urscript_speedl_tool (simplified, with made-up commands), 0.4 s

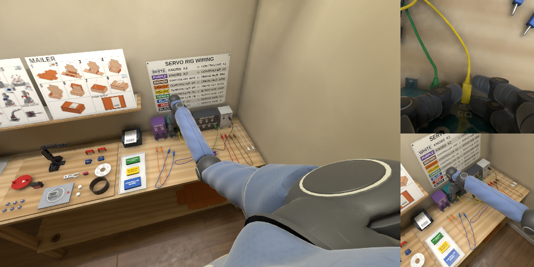R -155 885 892, 0 100 -1, -95 0 -32, 9, tips 0 -18 176, 15 14 178, -15 13 177. Base. Head -34 45. Camera 943, 0 71 70, 100 0 0

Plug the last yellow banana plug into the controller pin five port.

speedl(in_tool([0.030, 0.002, 0.011, -0.01, -0.04, 0.09]), a=5)
rq_move(239)
set_thumb([0.000, 0.000, 0.000])
set_index([0.000, -0.004, 0.000])
set_middle([0.000, 0.000, 0.000])
set_base([0.000, 0.000, 0.000])
set_head([0.00, 0.00])
